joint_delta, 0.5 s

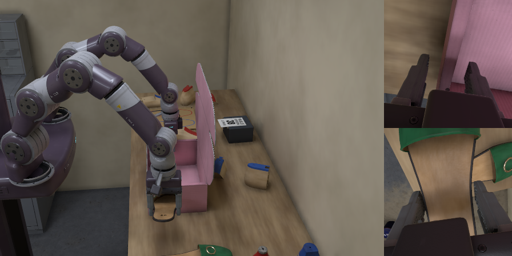R joints 20 26 18 93 0 43 -105, 452 -328 167, 0 0 -100, 100 -8 0, 67. L joints -5 38 19 87 -1 37 6, 499 150 98, 0 1 -100, 0 -100 -1, 50. Torso joints 711. Base. Camera 421 -1293 949, 10 88 -47, 99 -11 0

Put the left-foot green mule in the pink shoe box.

R469461476504498559518478 L501446476514507565499544 B500500500
